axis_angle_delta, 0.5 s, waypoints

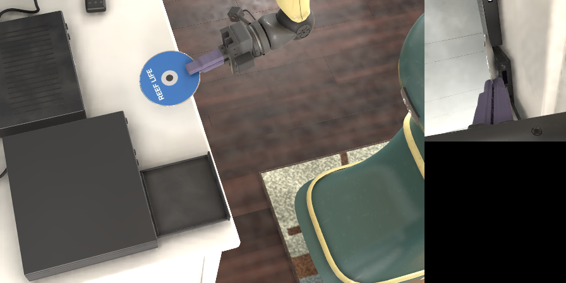R 481 -231 70, 97 15 -18, -17 -8 -98, 1. Camera 687 421 1096, -17 -42 -89, -96 28 5

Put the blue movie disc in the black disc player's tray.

position: 3.9 12.7 3.0; rotation: -0.27 0.55 0.79 32.8; gripper: 0.0
